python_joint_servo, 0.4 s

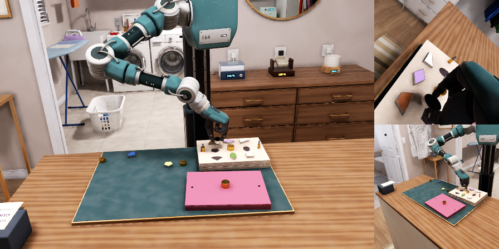R joints 48 57 -84 118 68 -40 -20, 367 -73 966, -1 -1 -100, 23 97 -1, 10, tips 15 29 124, 15 62 125, 6 45 63, -10 42 56, -22 42 51. Torso joints 883. Base. Camera 1405 -462 1495, -89 24 -39, 27 96 -4
arm.servo_j([0.838, 1.003, -1.470, 2.056, 1.193, -0.698, -0.351])
arm.gripper.move(0.010)
arm.move_thumb(0.015, 0.029, 0.124)
arm.move_index(0.015, 0.062, 0.125)
arm.move_middle(0.006, 0.045, 0.063)
arm.move_ring(-0.010, 0.042, 0.056)
arm.move_little(-0.022, 0.042, 0.051)
torso.move(0.883)
base.move(0.000, 0.000, 0.000)

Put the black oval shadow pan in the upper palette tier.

arm.servo_j([0.920, 0.747, -1.484, 1.893, 1.227, -0.783, -0.358])
arm.gripper.move(0.000)
arm.move_thumb(0.016, 0.040, 0.122)
arm.move_index(0.016, 0.053, 0.123)
arm.move_middle(0.006, 0.045, 0.062)
arm.move_ring(-0.010, 0.041, 0.056)
